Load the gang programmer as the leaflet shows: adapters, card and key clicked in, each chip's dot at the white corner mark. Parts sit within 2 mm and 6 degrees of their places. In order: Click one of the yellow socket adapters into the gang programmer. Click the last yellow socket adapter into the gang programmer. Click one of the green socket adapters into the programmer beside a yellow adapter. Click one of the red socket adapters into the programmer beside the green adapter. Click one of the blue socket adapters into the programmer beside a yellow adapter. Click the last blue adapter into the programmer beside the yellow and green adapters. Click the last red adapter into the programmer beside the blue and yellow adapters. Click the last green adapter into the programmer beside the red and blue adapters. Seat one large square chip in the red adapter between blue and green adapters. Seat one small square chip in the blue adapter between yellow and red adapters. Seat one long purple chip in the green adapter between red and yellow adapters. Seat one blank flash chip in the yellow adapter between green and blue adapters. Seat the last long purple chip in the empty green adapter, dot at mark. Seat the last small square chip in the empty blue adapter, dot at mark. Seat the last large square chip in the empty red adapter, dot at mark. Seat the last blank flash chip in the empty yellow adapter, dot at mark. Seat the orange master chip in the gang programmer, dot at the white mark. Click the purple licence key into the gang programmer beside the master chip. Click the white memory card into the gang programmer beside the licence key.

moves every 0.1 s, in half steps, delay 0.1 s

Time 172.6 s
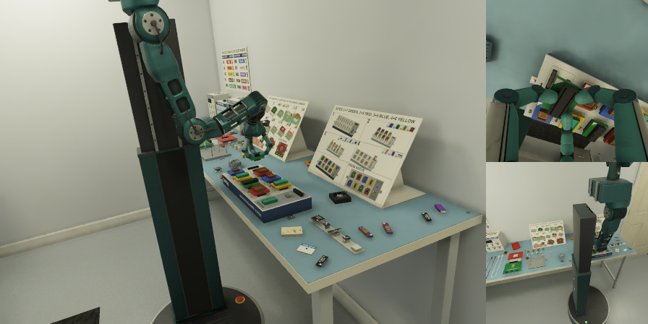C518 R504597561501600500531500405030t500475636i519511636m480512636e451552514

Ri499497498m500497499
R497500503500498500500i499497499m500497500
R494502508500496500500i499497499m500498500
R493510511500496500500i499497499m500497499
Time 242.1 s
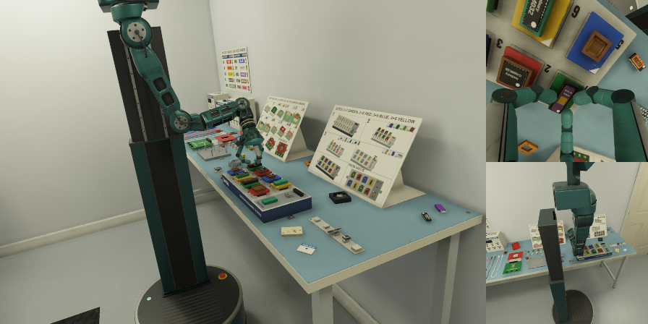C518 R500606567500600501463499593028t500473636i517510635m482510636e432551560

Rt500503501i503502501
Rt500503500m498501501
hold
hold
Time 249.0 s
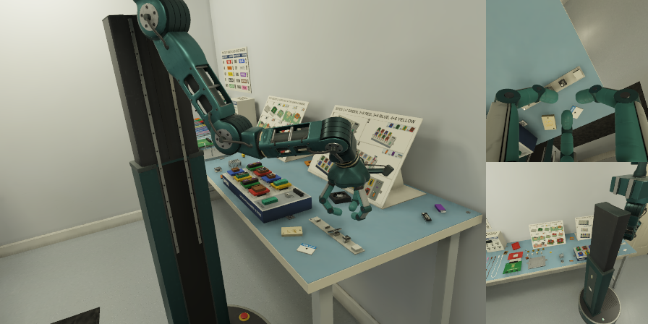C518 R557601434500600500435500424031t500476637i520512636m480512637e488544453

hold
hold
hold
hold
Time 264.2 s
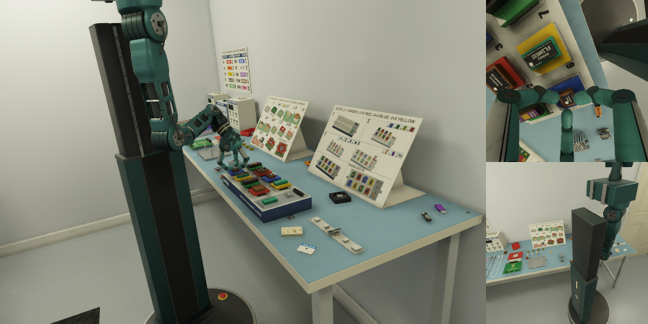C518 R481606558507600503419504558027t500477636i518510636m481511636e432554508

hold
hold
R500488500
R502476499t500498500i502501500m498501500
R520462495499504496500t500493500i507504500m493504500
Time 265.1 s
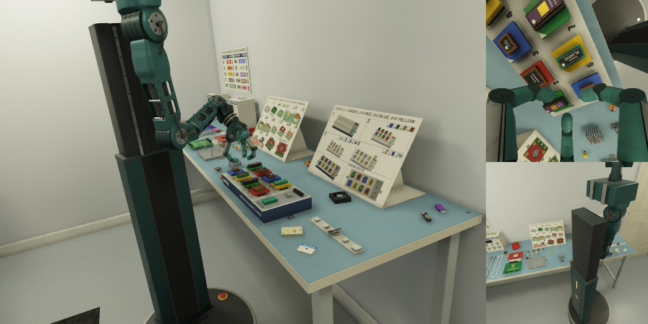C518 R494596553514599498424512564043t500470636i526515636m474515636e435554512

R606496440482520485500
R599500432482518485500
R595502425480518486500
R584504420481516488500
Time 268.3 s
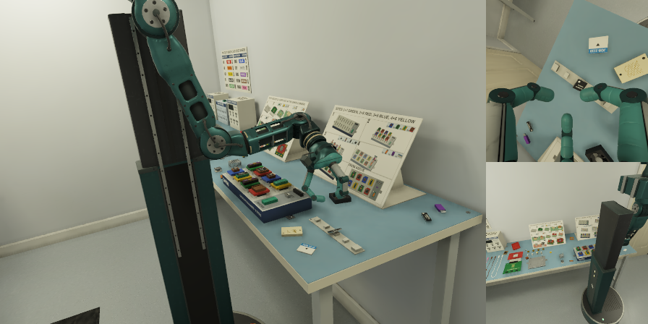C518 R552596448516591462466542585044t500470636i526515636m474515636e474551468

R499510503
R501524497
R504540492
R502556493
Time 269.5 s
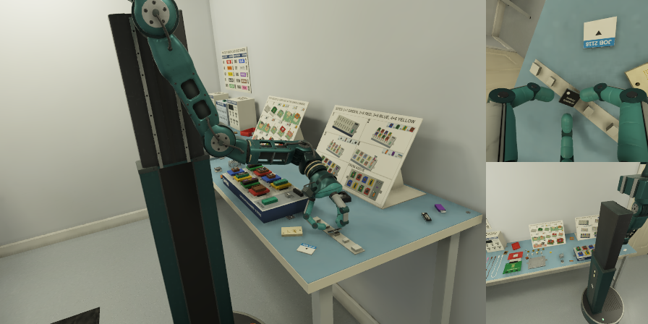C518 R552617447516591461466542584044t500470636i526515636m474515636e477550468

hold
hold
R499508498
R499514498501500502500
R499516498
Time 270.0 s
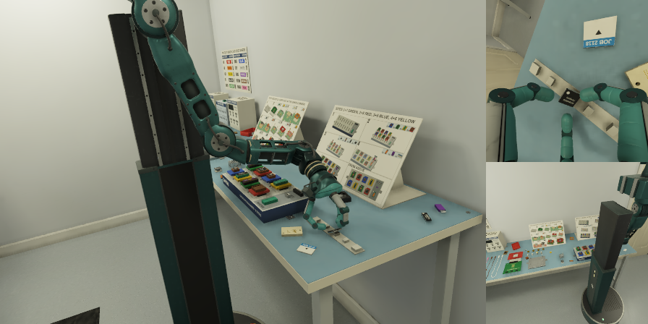C518 R552618447516591461466542584044t500470636i526515636m474515636e477550468

R499514498501502502500
R500508500
hold
hold
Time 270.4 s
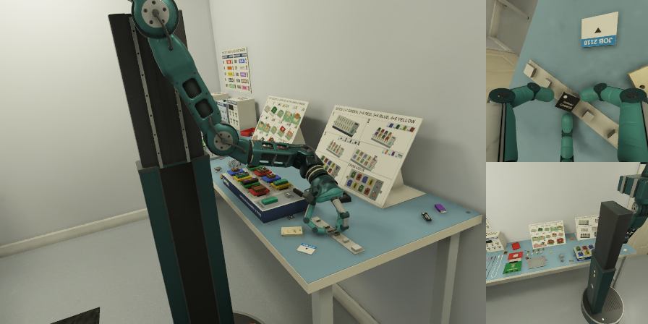C518 R552621447514591462466541585044t500470636i526515636m474515636e479549469

Rt500504500i498499500m502499500
Rt500506500i496497500m504498500
Rt500506500
Rt500504500i496498500m504498500
Rt500503500i496497500m504498500
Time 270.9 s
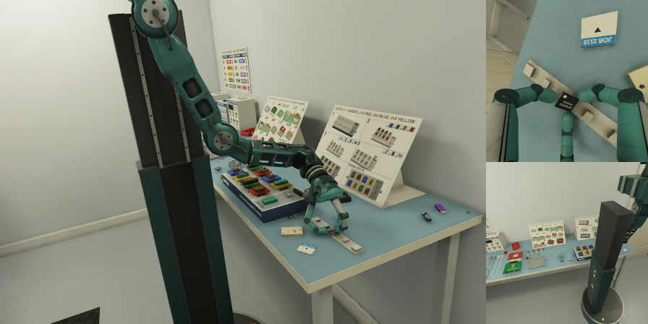C518 R552621447514591462466541585036t500475636i523513636m476514636e479549469

Ri496498500m504498500
Rt500498500i499499500m501500500
Rt500499499i497498498m503498498
hold
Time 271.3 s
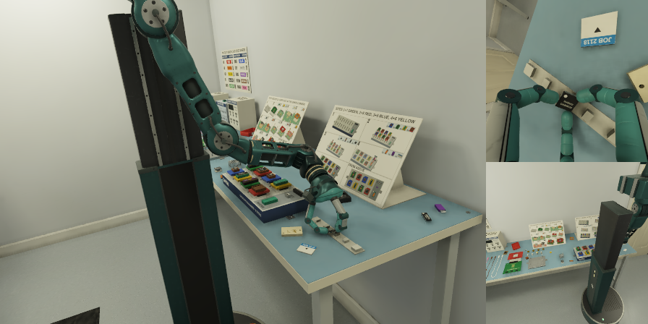C518 R552621447514591462466541585033t500476636i522513637m478513637e479549469

hold
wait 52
R500492500
R500482500
R503462503504500499500
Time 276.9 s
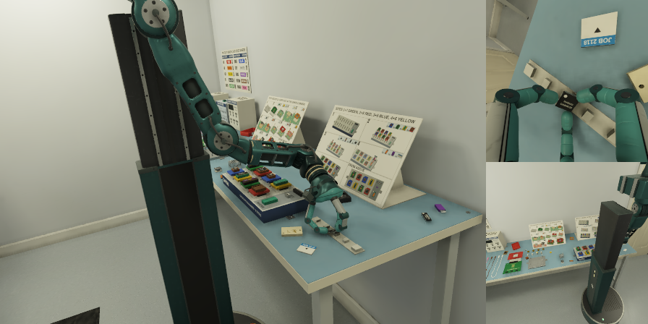C518 R552620447514591462466541585033t500476635i522513637m478513637e479549469

R506446511508504493500
R511454530523516479500
R516470554539526465500
R520480563548532460500
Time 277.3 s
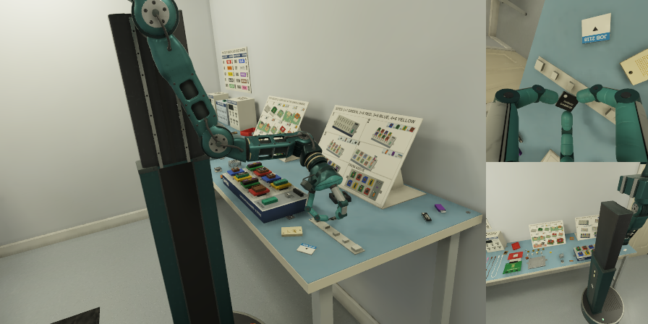C518 R553611450520593469473536590033t500476635i522513637m478513637e475551468

R518484564550534461500
R518484564551536463500
R515484561551538465500
R511482557551542470500
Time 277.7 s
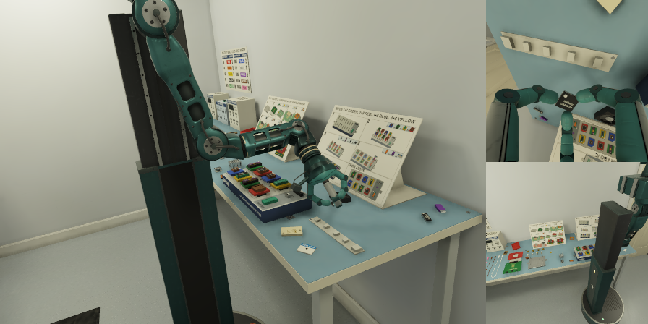C518 R559607465543590495505503600033t500476635i522513637m478513637e471552467

R508478552552544472500
R504478547551544476500
R500478542552546478500
R496478537551550482500
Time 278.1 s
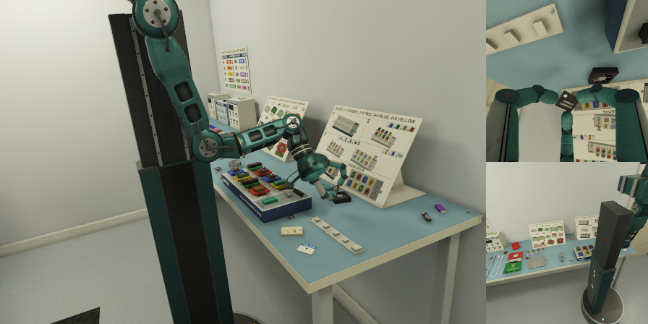C518 R561602477564577509533462587033t500476635i522513637m478513637e467553467

R492480532550552487500
R486484528550554491500
R479488524549554496500
R472492522549554500500
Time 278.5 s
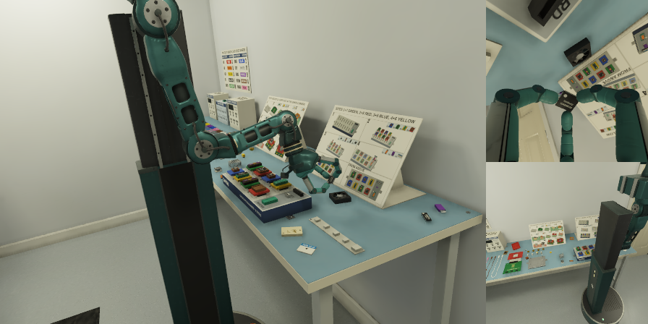C518 R560597485576565508554431548033t500476635i522513637m478513637e464553466

R466494518546556505500
R460498518546556511500
R452504519544556517500
R443508520539556522500
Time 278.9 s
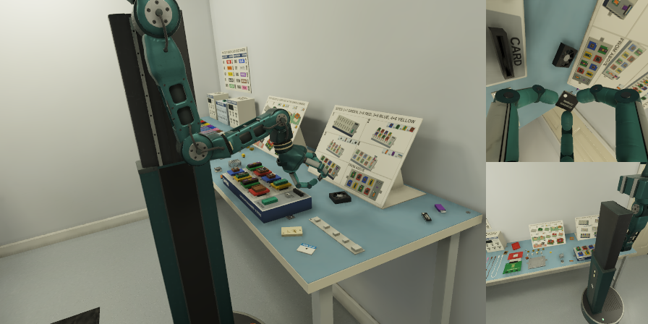C518 R552596490575566499566425495033t500476635i522513637m478513637e460554465

R437512520539556527500
R427512521536556532500
R419512524531554536500
R410510527529552541500
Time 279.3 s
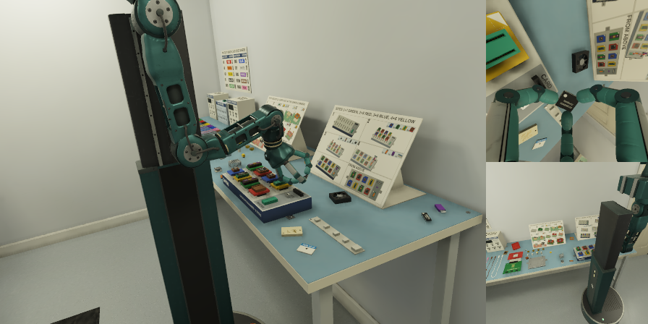C518 R538599494558581491565447446033t500476635i522513637m478513637e456554464

R406508528526550544500
R404506527523546547500
R405504526518540547500
R421504521514532540500
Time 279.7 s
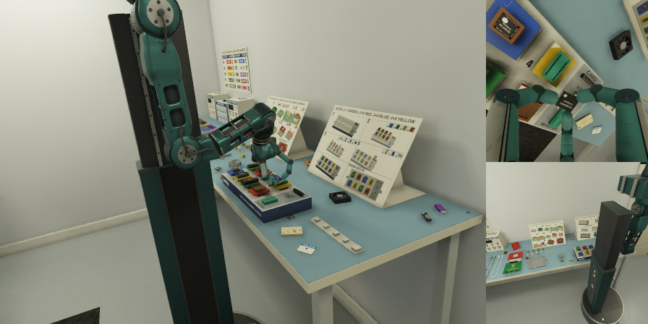C518 R516601501526596493550480416033t500476635i522513637m478513637e452554462

R442508516509524531500
R467512509505514520500
R486514503
R497510499501500502500
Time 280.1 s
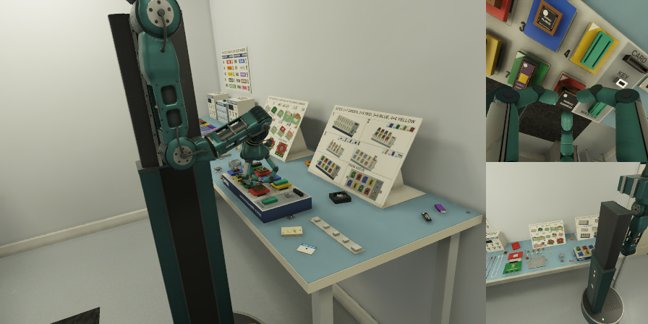C518 R502603505502600497537497407033t500476635i522513637m478513637e449554461

hold
R500500500
hold
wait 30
R501500497
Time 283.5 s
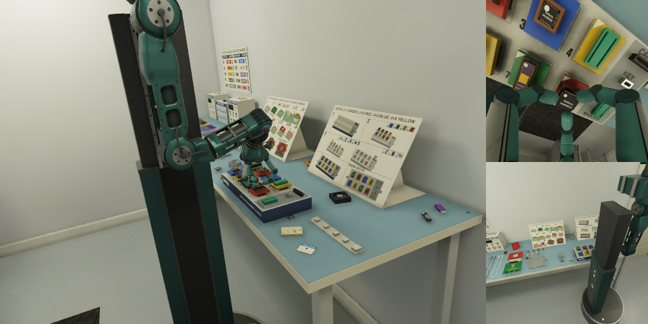C518 R502604505501600498537498407033t500476635i522513637m478513637e449554460

R501502497503500501500
R501502496505500502500
R502502495
R501506497
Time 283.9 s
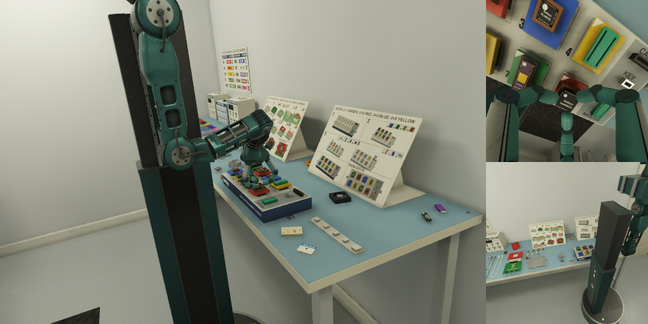C518 R502604504500600500537500407033t500476635i522513637m478513637e449554460

R500510500
R500508500
R500504500
hold
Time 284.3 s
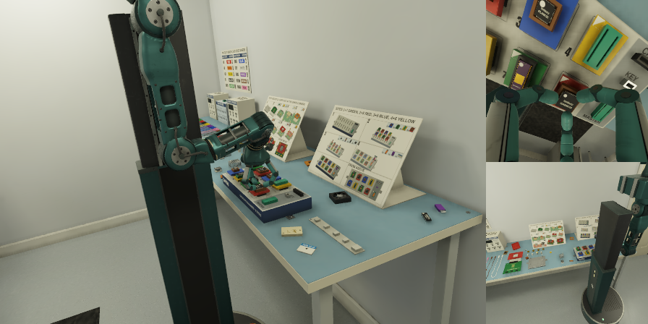C518 R502606504500600500537500407033t500476635i522512637m478513637e449554460

R500502500
hold
hold
Rt500498500i499500499m501500499
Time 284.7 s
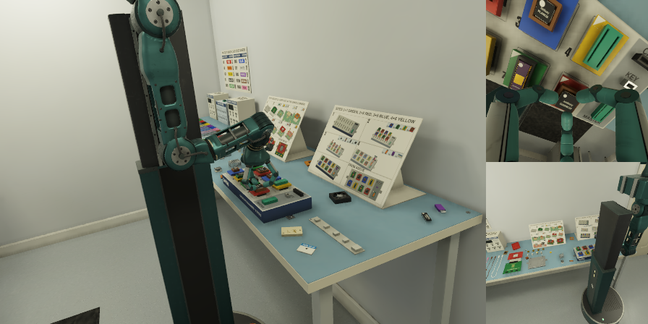C518 R502606504500600500537500407032t500476635i521512637m478513636e449554460

Rt500496501i502501500m498501500
Rt500494501i504502500m496502500
Ri504503500m496502500
hold
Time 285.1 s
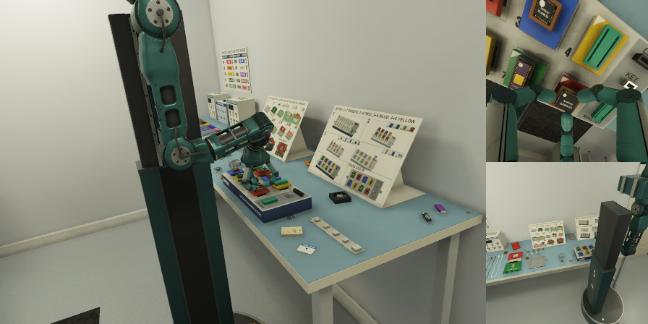C518 R502606504500600500537500407038t500472636i523513636m476514636e449554460

hold
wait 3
R500500500500498500500
R500500500500496500500
R500500500500494500500
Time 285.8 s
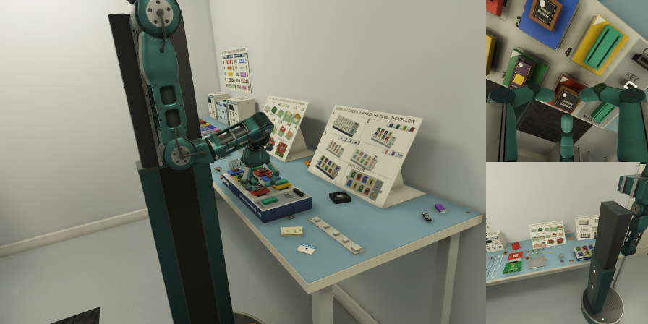C518 R502606504500600500537500407043t500470636i526515636m474515636e449554460

hold
R500498500500498500500
Rt500505500i498499500m502499500
Rt500507500i496498500m504498500
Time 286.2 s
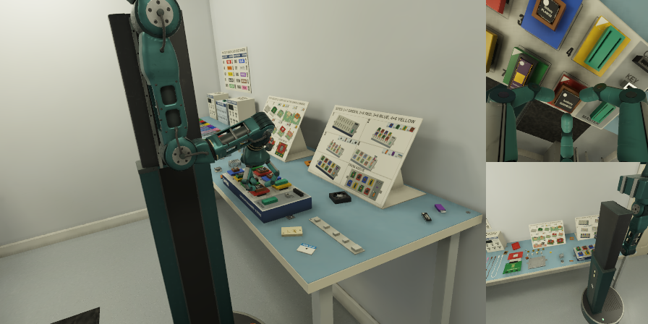C518 R502606504500600500540500408043t500470636i526515636m474515636e449554461

hold
Ri496498500m504498500
Rt500502500i496498500m504498500
Rt500498500i499499500m501500500
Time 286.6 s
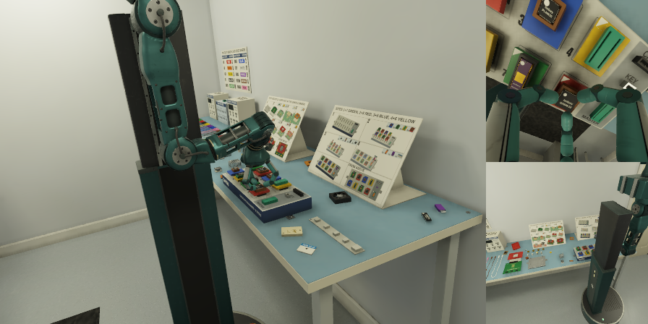C518 R502606504500600500540500408033t500477636i522513636m478513636e449554461

Rt500499499i497498498m502499498
Rm502499498
hold
hold
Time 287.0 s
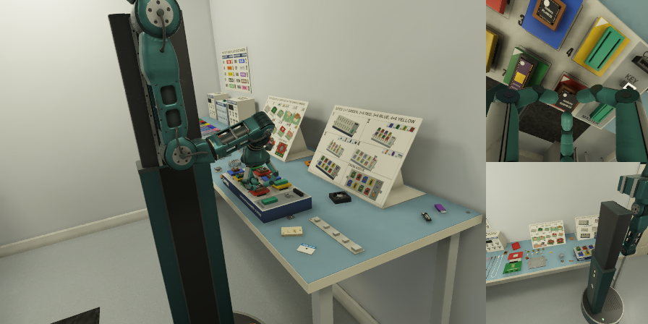C518 R502606504500600500540500408033t500476636i522513637m478513636e449554461

hold
hold
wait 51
R500496500
R500492500
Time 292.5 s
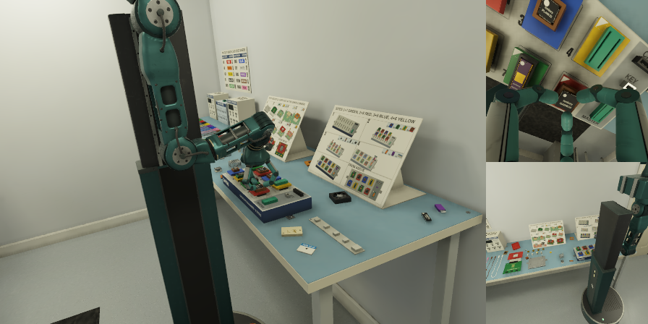C518 R502606504500600500540500408033t500476636i522513637m478513636e449554461

R500490500
R500490500
R500492500
R500494500
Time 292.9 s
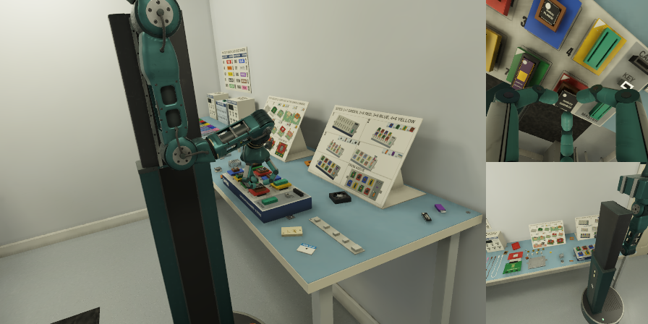C518 R502604504500600500540500408033t500476636i522512636m477513636e449554461

hold
hold
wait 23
R502504499503504497500
R501508497504510494500
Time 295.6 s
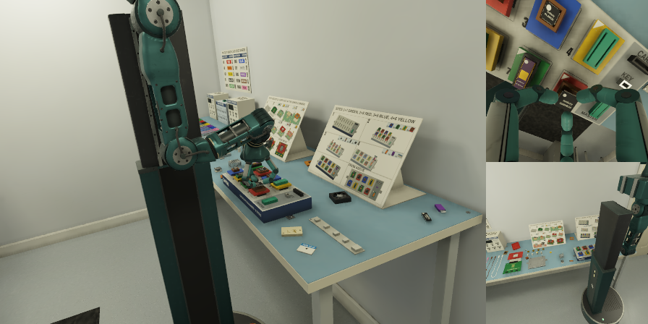C518 R502603504500600500540500408033t500476636i522512636m477513636e450554461

R499510498
R497510499
R500508500
hold
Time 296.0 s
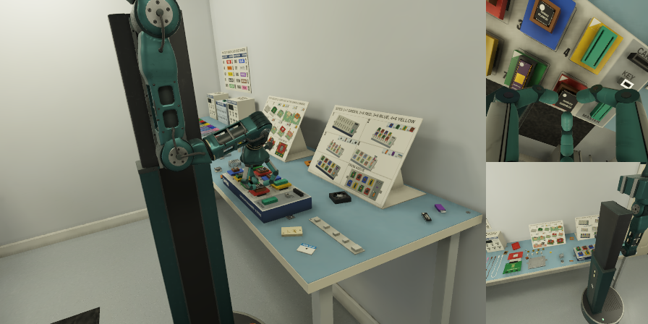C518 R502605504503600502536501407033t500476636i522512636m477513636e447554460

R500502500i498499499
R500502500
hold
hold
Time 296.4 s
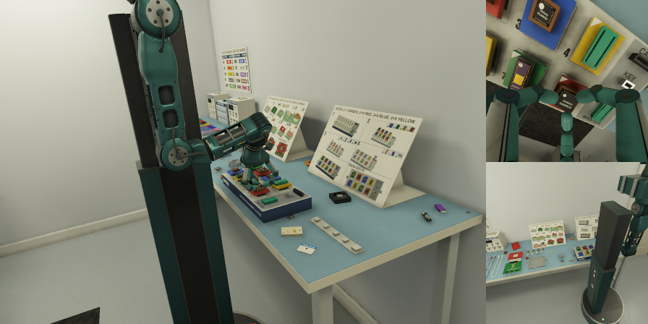C518 R502606504503600502536501407033t500476635i522512636m477513636e447554460

Rt500498500i499500499m501499499
Rt500496501i502501500m499501500
Rt500494501i504502500m497502500
hold
hold
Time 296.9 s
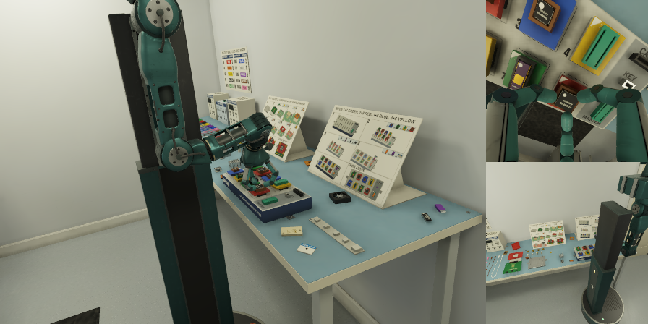C518 R502606504503600502536501407037t500473636i523513636m477513636e447554460

hold
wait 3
R500486500
R506474498500502500500i498499500m502499500
R532468495500512500500t500502500i497498500m503498500
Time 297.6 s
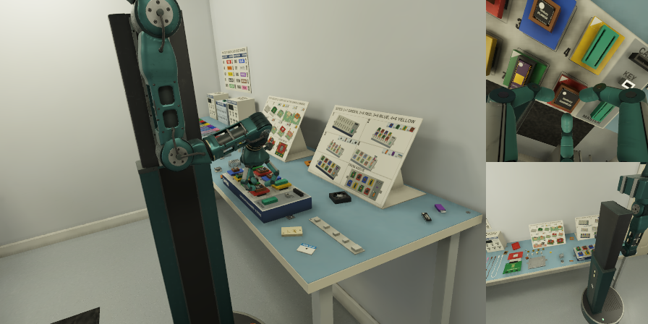C518 R502605504503600502536501407042t500470636i525515636m475515636e447554460

R564466490500522500500i499500500m501500500
R597472479498534501500t500506498i496498498m504498498
R616478468496540501500t500502500i499500500m501500500
R622480455498542501500t500502499i496498498m504498498
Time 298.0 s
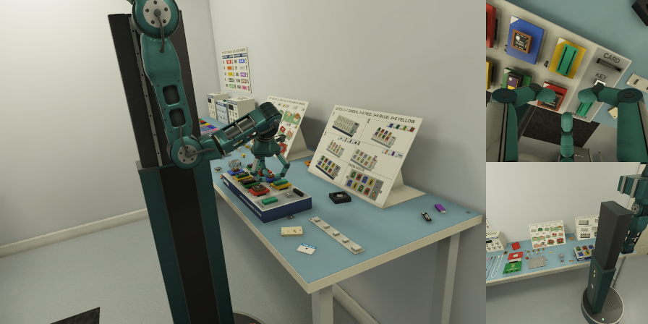C518 R515598501503600501520501402038t500473636i523513636m477513636e456554463

R618478444498544501500t500505498i492495496m508495496
R613476435498544501500t500500501i501501501m499500501
R604474428498540501500
R599472419499540498500t500497502i505503503
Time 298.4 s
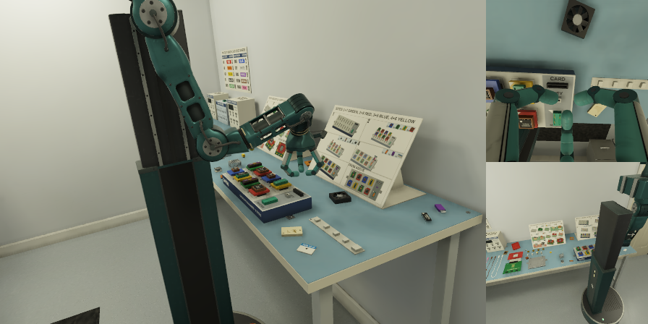C518 R541593489501600499487499401026t500477635i518510633m482510633e475551464

R595470414499540498500
R587468408498540501500
R578466403498538501500
R572464397499538498500
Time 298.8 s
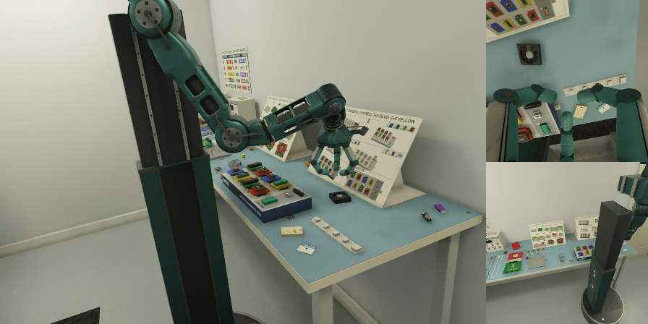C518 R562587470500600499458499409035t500474637i522513636m478513636e491545459

R564460391499538498500
R554458388500536500500
R545458387500534500500
R540456382499536498500
